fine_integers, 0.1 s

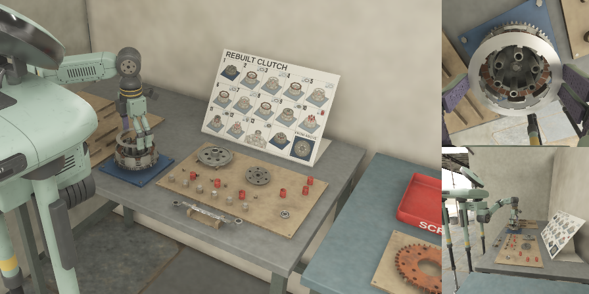R 549 96 94, 0 0 -100, -30 -95 0, 112. Base. Camera -301 -855 856, 68 50 -53, 61 -79 3
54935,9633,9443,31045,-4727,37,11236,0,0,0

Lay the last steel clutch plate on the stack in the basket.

54935,9632,8843,31044,-4723,48,10897,-4,0,0
